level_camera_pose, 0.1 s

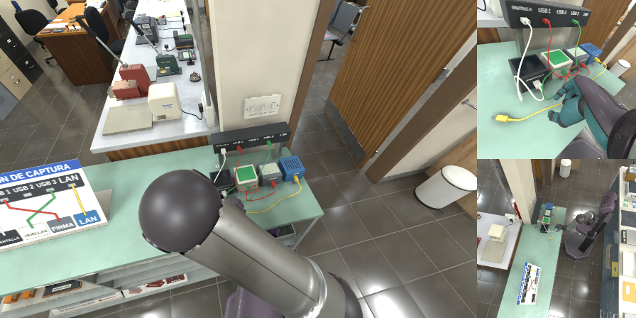R -47 748 352, -31 91 26, 64 -1 77, 14, tips 15 26 124, 15 67 125, 6 43 74, -10 40 66, -21 40 59. Base. Camera 1685, 0 77 64, 100 0 0
R488687338469591526564499577014t500500500i500500500m500500500r500500500l500500500 B500500500

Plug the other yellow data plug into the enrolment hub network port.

R470691340465591522553500585014i500499500
